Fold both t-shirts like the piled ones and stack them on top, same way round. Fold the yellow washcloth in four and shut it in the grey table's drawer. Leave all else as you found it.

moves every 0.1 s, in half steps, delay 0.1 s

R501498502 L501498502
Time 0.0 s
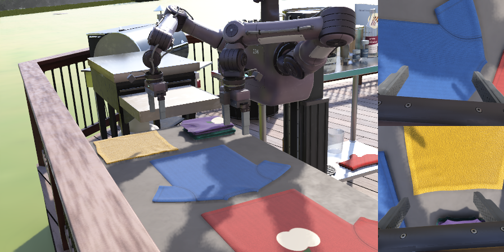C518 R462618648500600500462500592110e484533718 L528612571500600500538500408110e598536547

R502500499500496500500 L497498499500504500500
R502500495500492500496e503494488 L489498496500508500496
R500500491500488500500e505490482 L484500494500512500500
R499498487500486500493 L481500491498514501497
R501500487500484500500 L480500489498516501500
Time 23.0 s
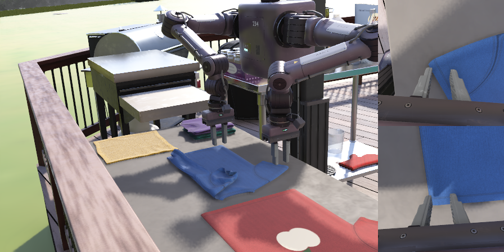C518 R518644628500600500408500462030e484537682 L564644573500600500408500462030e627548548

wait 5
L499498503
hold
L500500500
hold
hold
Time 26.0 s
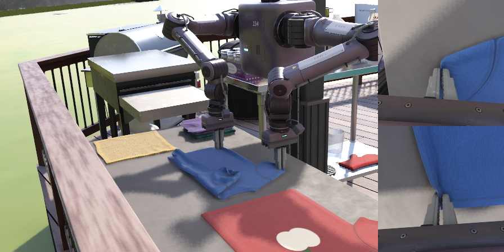C518 R517648627500600500408500462005e485538680 L563648572500600500408500462004e624547547

R494502501 L496502500
R494502501 L496502500
L496502500
hold
hold
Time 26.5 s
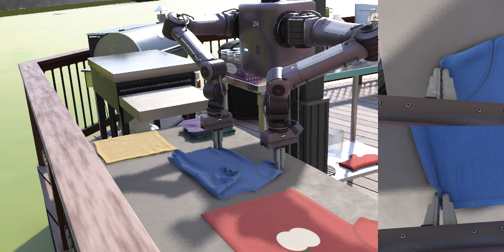C518 R517648627500600500408500461005e485538681 L562648572500600501408500462003e623547546

hold
R499496503 L497494499
R499492503 L495486498
R499488503499502498500 L493480499499500498500
R499484503501500497500 L494476501
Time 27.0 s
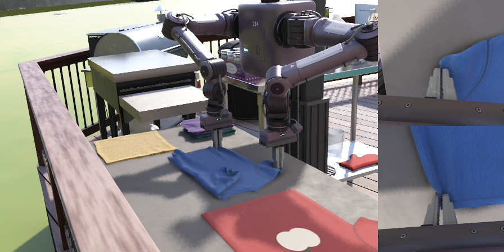C518 R516647627501600500407501462005e484538681 L561646571501600500408501462003e623547546

R499482503501500497500 L491476500499500498500
R501482502501500497500 L490476498
R498484501501500497500 L488474497501500497500
R498484501501500497500 L488474497
R496486500501500497500 L485476496501500497500
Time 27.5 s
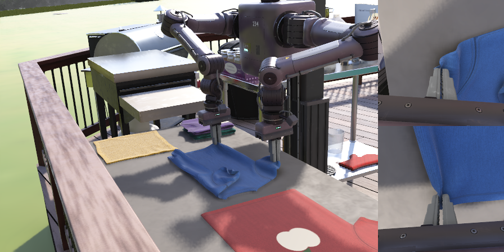C518 R516642627503600501408504462005e484535683 L557639570502600501408502462003e620546545

R496488500500500496500 L485478496
R496490500502500495500 L482478495501500497500
R496490500504500494500 L480480494502500495500
R493492499503500492500 L474480492502500495500
R490492498503500492500 L474480492502500495500
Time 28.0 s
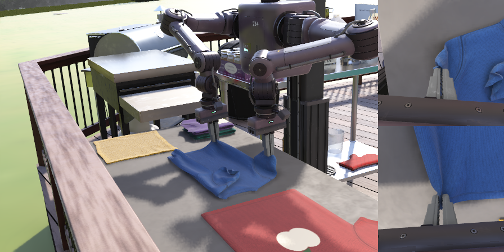C518 R514640626509600504408510462005e483535684 L552634567506600503408506462003e614545543

R488492499503500492500 L470480491503500492500
R488492499501500493500 L469482490503500492500e449484490
R488494497501500493500e502498499 L468484488502500495500e450478491
R488496497503500492500 L467486489502500495500e453476492
R488496497503500492500 L466488487501500493500e447480495
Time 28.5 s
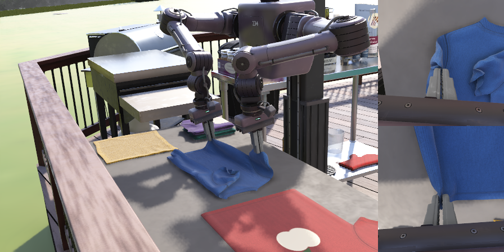C518 R510638624517598506409518462005e483534684 L543629564512599505408513462002e601541540

R488498499503500492500 L467492489503500492500e444482496
R488500499503500492500 L465494489503500492500e441480500
R489500496503500492500 L467498490503500492500e443476504
R490502498503500492500 L468502488503500492500e440480507
R490498498503500492500 L467502489504500489500e436478509
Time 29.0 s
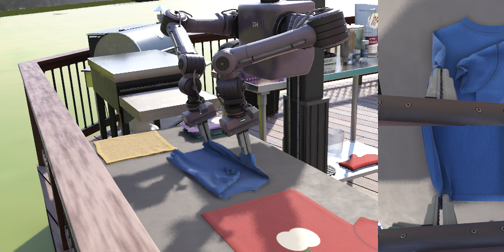C518 R506638623524597510411526463005e484536683 L533628560520598508410522463002e586535540

R491500500503500492500 L467504489504500489500e431478513
R491504500503500492500 L468506488502500490500
R490504498504500494500 L469506490503500492500
R492504497504500494500 L470508491505500491500e435494520
R493502499503500492500 L472508491505500491500e433486525
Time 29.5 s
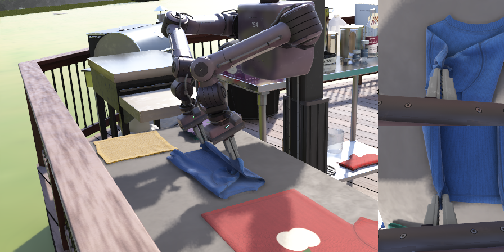C518 R504639622531594513413534464005e485537680 L523631556530595513413532464002e569532544

R494504501501500493500 L474508492503502492500
R494506501501500493500 L477510493501500493500
R494504501502500495500 L480512494501500493500
R496506500502500495500 L482514493502500495500
R497508499504500494500 L484516494
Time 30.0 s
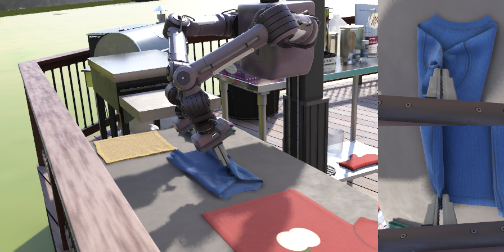C518 R501641621537592515415540465005e487540677 L517634553536592515415540465002e556533550

R496508500502500495500 L487518495501500497500
R496508502502500495500 L488518497500500496500
R497508503502500495500 L488518499500500496500
R499506503 L488516499501500497500
R499506503501500497500 L490514498
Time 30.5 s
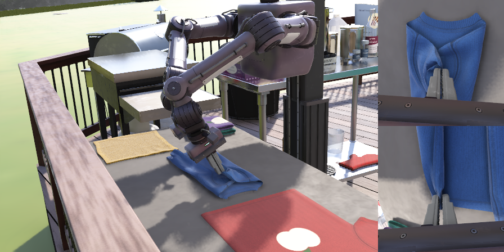C518 R500644620542589517418545466005e489542674 L512640551539590516416543465002e548537554

R501506502503500497500 L494512501501500497500
R501502502501500497500 L498506501
hold
hold
hold
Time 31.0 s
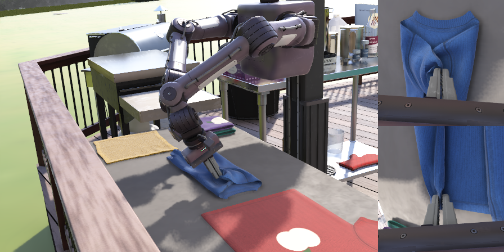C518 R500644620543588518418547466005e490544672 L511642551541590517417544466002e545539556

hold
hold
R502500504 L505498502
R502500505
hold
L503498503
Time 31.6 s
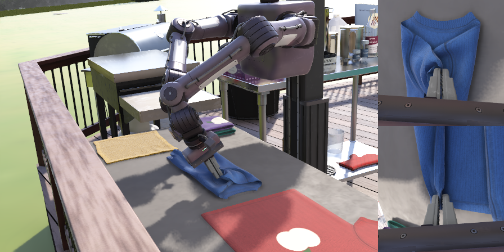C518 R500645620543588518418547466005e490544673 L512642551540590517417544466002e545539556

hold
hold
R501500502 L493498499
R499500503 L485500496
R497502503 L483502497
R496502502 L486504498
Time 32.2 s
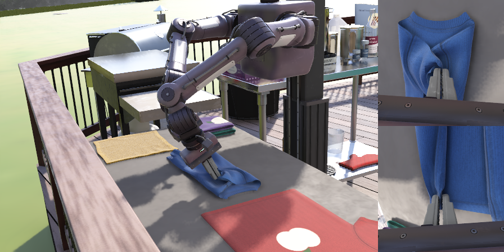C518 R499645620543588518418547466005e490544672 L509642550541590517417544466002e542541559

R498502501 L490504498
R501502502500500500507 L496502500498500501510
R502500504498500505500 L500498500498500505500
R502498504496500511517 L503496501498500510520
R502494504493500514500 L503494503495500513500
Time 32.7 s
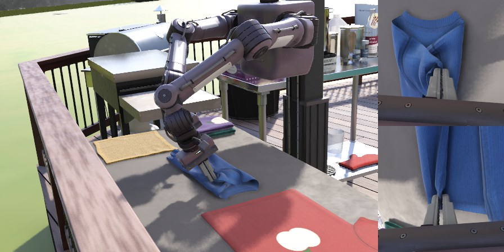C518 R499646620540590517417543466012e489544673 L507643549537591516415540465005e543541558

R499494503492500517518 L499494503491500515525
R494496501492500521500 L494496501491500519500
R488500499491500524500 L490500498492500521500
R485502496490500522500 L485500496492500521500
R482502493490500522500 L481502495492500521500
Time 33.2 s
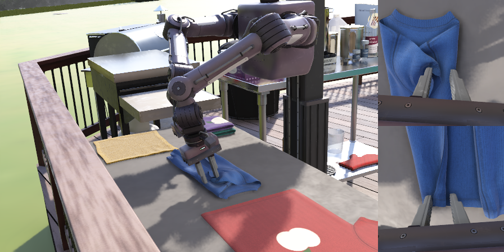C518 R496645619522597509410523463030e486540679 L504643548520598508410522463030e555537550

R477500493492500521500 L477500493491500519500
R474498492493500518500 L474496492493500518500
R472492491493500514500 L472490491496500515500e510512493
R473484492495500513500 L474484490494500511500e502506499
R475470493495500513500e504474498 L476470491494500511500e504490500
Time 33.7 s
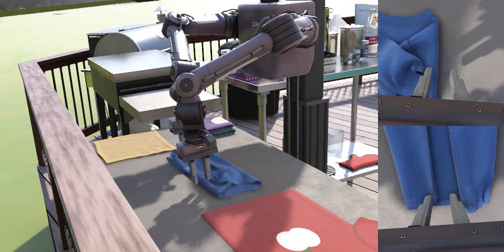C518 R489644616505600502408506462030e485537680 L497642544505600502408505462030e560538547

R481456495494500511500 L479454496496500511500e508482499
R486442498 L488442497e504480500
R493440499 L493440499
R496460500 L496460500
L501486502
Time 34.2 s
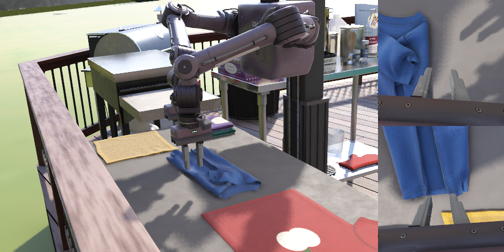C518 R485631614500600500408500462030e486528682 L493629543500600500408500462030e563532547

hold
hold
L502498504 B500501500
B500508500
B500520500
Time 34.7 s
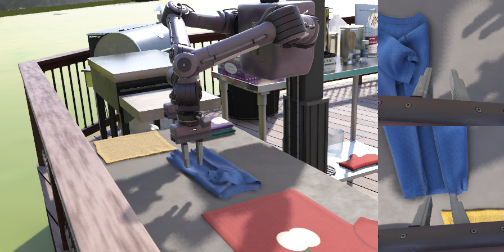C518 R485631614500600499408500462030e486528681 L493628542501600500408500462030e563532545

B500533500
B499541500
L506502493501500502500 B499543500
B499538500
B500527500
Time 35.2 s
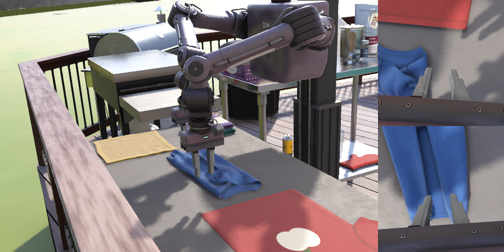C518 R494631593500600500408500462030e495528662 L502629522500600501408500462030e572532526

L497494512 B500513500
hold
hold
hold
hold
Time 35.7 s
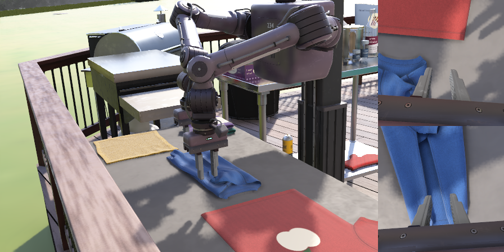C518 R494631592500600499407500462030e495528660 L502628521500600500407500462030e572532523

hold
R504498498
hold
hold
hold
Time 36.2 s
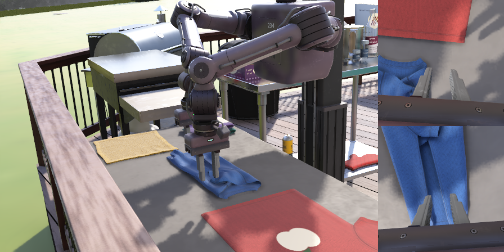C518 R495631591500600500408500462030e496528659 L503629520500600500408500462030e573532523

R505498507500504500500 L499498512500504500500
R509498509498508501500 L494498522500508500500
R508500514498510501500 L491498530502510499500
R509498516498510501500 L490498533502512499500
R507498516498512501500 L489498533499514498500
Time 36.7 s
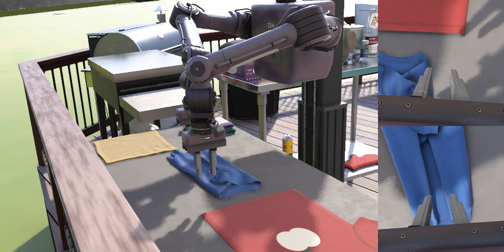C518 R496631593500600499405499468030e494528662 L501629525500600501405501469030e570532524

R510498517499512503500 L488498536499514498500
R510500517499514503500 L488498538502516499500
R512500517498516501500 L488500542502516499500
R513498519498516501500 L486500543502516499500
R510498522498516501500 L485498546502518499503
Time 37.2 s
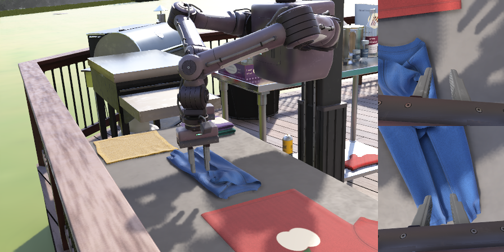C518 R499631598498600498402497482030e492529666 L497629536502600502401502484030e565532527

R510500522498516501500 L483498547502520499500
R512500521499518503503 L484498549501520497500
R511500519499518503500 L484498549501520497500e464494527
R509500520498518501500 L484498549502520499500
R510500522498520501500 L482498549502522499500
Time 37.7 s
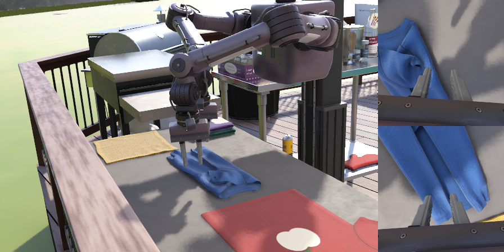C518 R501631603496600497400496499030e490530670 L492629549504600503400504503033e557531533

R510500522498520501500 L481500552502522499500
R509500520499520503500 L481500552502522499500
R509500520497520503500e496502511 L484500553502522499500
R507500521496520502500e497498512 L484500553501522497500
R504500520498520501500 L483500551501522497503
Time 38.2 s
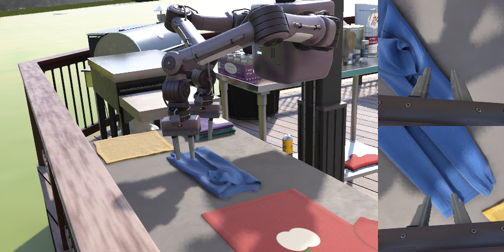C518 R503632608493600496402494519033e488530675 L486629563506600503403505525033e548531541

R504500518498520501500 L483500551502524499500
R505500517499520503500 L483500551502524499500
R504502518499520503500 L485502550502522499500
R503502516498520501500 L487502550503522501500
R500502515496520502500 L489502549503522501500
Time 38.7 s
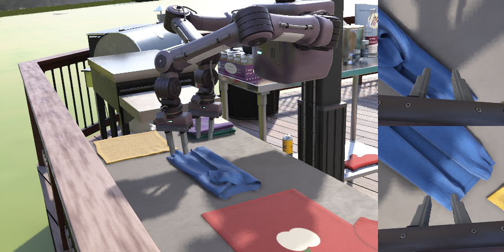C518 R504632613491600496408493538033e487532678 L482630576508600504411506546036e541532550

R503502516496520502500 L489504549503522501500
R503502516498520501500 L491506550503522501500
R500504515498520501500 L493508549502520499500e478502540
R501506513498518501500 L494510546502520499500
R501506513498518501500 L495510544501520502500
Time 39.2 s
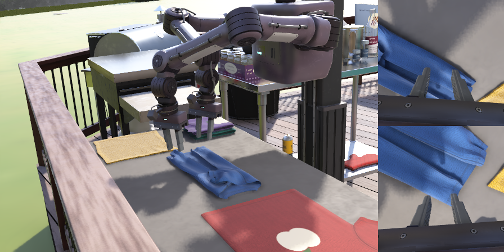C518 R504634617489599495417493555033e486534681 L478632590509599504423505563036e535532559

R500506511496516500500 L496510541503518501500
R500508511496516500500 L496510541503518501500
R500510511498516501500 L495510539503518501500
R500510509498516501500e499504503 L496512535503516501500
R500510509498514501500 L497512532500514500500
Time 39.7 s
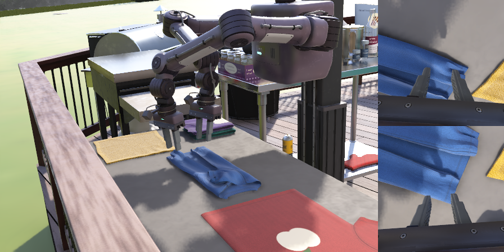C518 R503636619488599494427495568033e485536684 L477636601509599505435503576036e532534567

R501508506498512501500 L498512529500514500500
R501510506498510501500 L499514527501512502500
R500514504500508500500 L500518524501508502500
R502518504500504500500 L499518522502506499500
R501520502 L499516518502504499500
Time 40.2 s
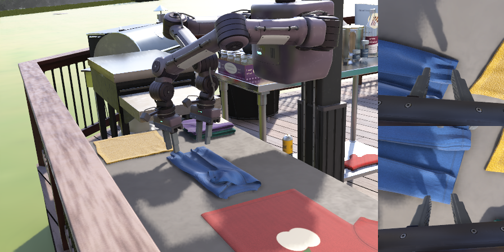C518 R503640621487599494433496574033e485539685 L475640608510599504443502582036e529538574

R501512502 L502508510
hold
hold
L502498499
hold
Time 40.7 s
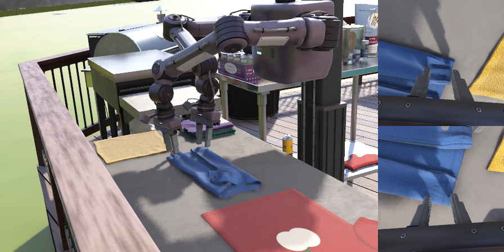C518 R503642621487599494433496574033e485540685 L475642609510599504443502582036e529539575

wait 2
R501500497
R502498495 L504500498
L503500497
hold
L504498498
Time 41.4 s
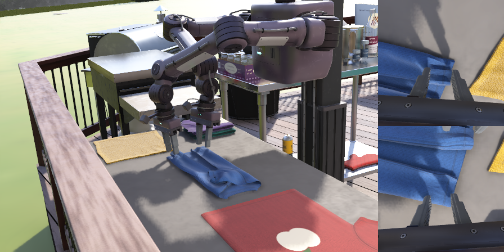C518 R503642620487599494433496574033e485540684 L475642609510599504443502582036e529539575

hold
R503500501
R502504499 L503502501
R500508500 L503506501
R500510500 L502510499
R500510500 L502512499
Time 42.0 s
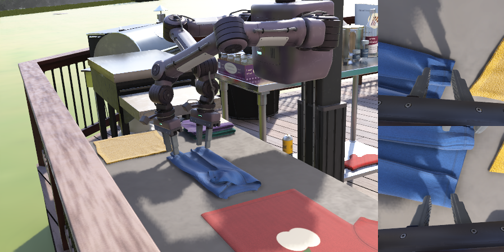C518 R503643620487599494433496574033e485541684 L475643609510599504443502582036e529540575

R499512498 L503512501
R499512498 L503512501500500500497
R500512500 L502512499498500501509
R500512500 L502510499
R500510500 L504508500
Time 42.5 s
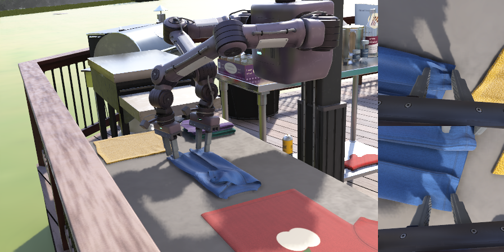C518 R502647620487599494433496574033e485543683 L475647609510599504443503582033e528542577

R500506500 L504506500
hold
R500504500500500500495 L504502498500500500492
R503504497 L505502496
R505504496500502500490 L506502493502500499490
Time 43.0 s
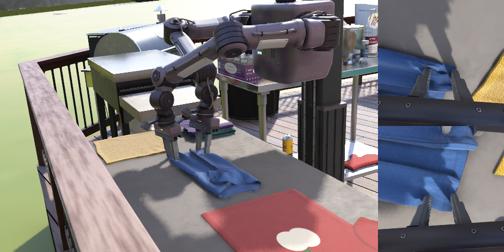C518 R502648620488599494433496574033e485544683 L475648609510599504443503582035e528543577

R507504495 L508502492
R508504494501500502491 L508502492501500502490
R509504491 L508502492
R508504494500500500495 L508500492500500500491
R508504494 L508502492500500500491
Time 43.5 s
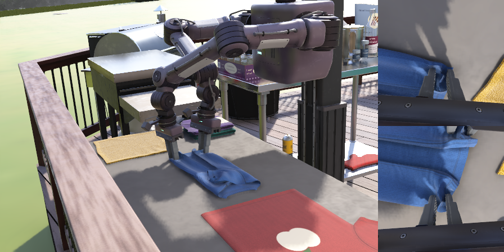C518 R503648618487599494433495574011e485544681 L476648607509599504443502582012e529542574

R508504494499500498496e500498489 L507502495500500500497
R510504493e501496488 L508500492
R508504494500500500500e501506493 L508502492
R507504497e500508496
R505504498
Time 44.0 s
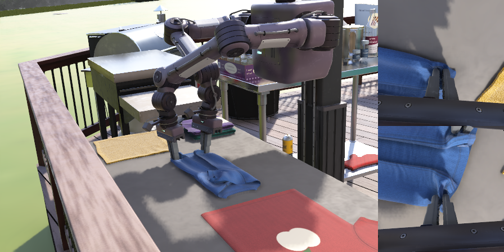C518 R504648617487599494433495574006e486543679 L477648606509599504443502582005e529542572

hold
hold
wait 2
R505496498 L505494496
R505488498 L505486496
R505482496 L505478496
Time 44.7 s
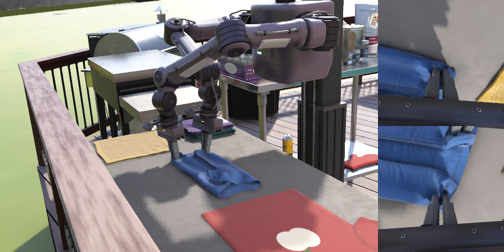C518 R505647617487599494433496574005e486543679 L477647605509599504443502582005e530541571

R505476496500500500495 L505474498
R505472496 L507472495
R507470495 L506470493
R506470493 L506470493
R507468490 L508470492
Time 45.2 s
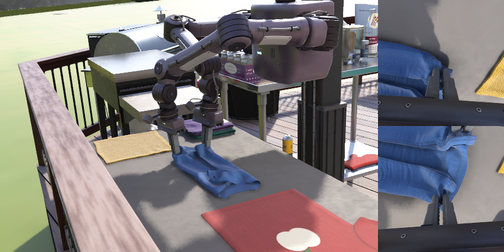C518 R505639615487599494433496574004e486539679 L478639604509599504443502582005e531536568

R507470490 L509470490
R509470490 L509470490
R510470487e504482489 L509470490
R510472487e505482487 L509470485
R509474485e505488487 L511474484
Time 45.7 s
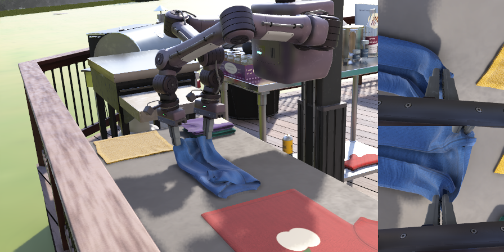C518 R507631612487599494433496574004e487535677 L480631601509599504443502582005e533530564

R508476483e505490487 L511476484
R509478485 L511478484
R510480487 L509480485
R508484488 L508484488
R507486490 L508488492
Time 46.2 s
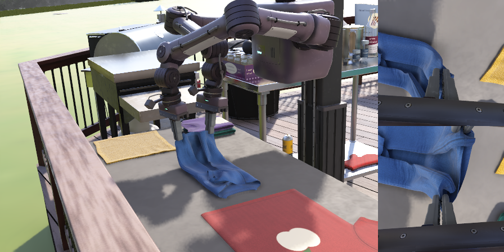C518 R509626608487599494433496574004e488532673 L482626596509599504443502582005e536527560

R504492494 L507492495
hold
hold
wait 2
R503498503
L501498502
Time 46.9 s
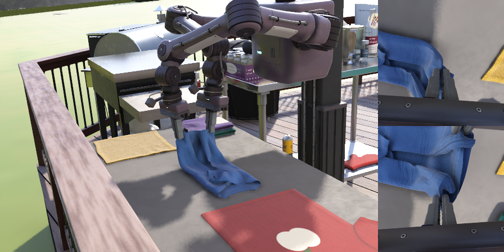C518 R509625607487599494433496574004e489532673 L483625596509599504443502582005e537526559

hold
R501500502
hold
hold
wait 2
B500503500
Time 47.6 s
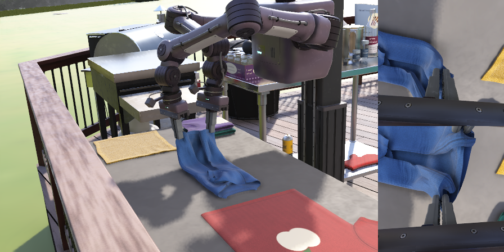C518 R509625607487599494433496574004e489532673 L482625596509599504443502582005e537526559

B500511500
B500523500
B500535500
B500546500
B500553501
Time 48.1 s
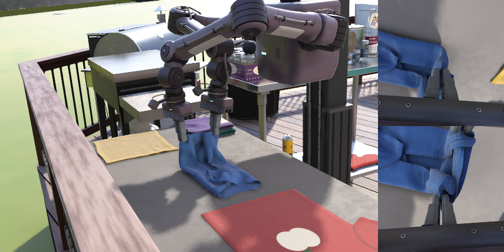C518 R515625594487599494433496574004e494532659 L488625583510599504443502582005e542526545

B500556501
B500556500
B500553499
B500547500
B500539500
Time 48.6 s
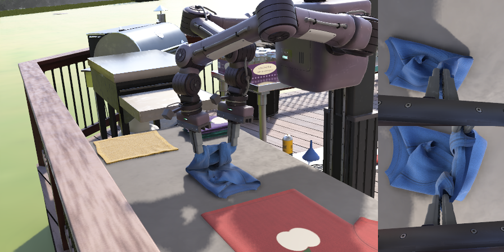C518 R527625565487599495433495574004e506532631 L500625554509599504443502582005e554526518

B500529500
B500516500
hold
hold
hold
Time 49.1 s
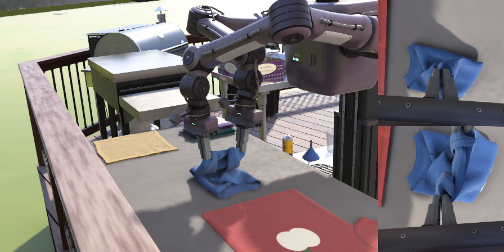C518 R529625558487599494433496574004e509532624 L502625547509599504443502582005e557526511

hold
hold
hold
hold
hold
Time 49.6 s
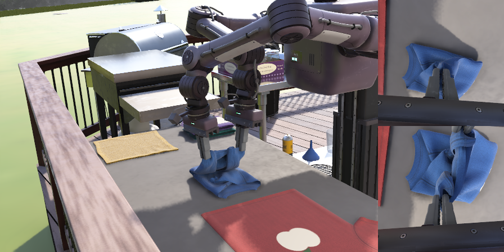C518 R530625558487599494433495574004e509532624 L503625546509599504443502582005e557526510

hold
hold
R504502498503500501500 L505502496503500501500
R507506495505498502500e508492479 L508506492505500502500
R508508492505498502500e514484472 L509510490505500502500
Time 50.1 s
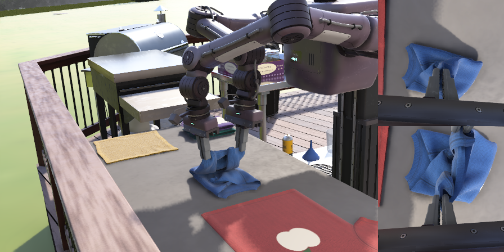C518 R530626558487599496432494574004e510531621 L503625546509599506443500582005e558527508

R508510492506498504500e515486469 L510512489506500504500
R508512494508498503500e514498468 L512514488508500503500
R510514493508496503500e515504465 L510514489508500503500
R509518491508496503500e518504461 L510518487509498505500
R508520492509498505500e523502457 L510520489509498505500
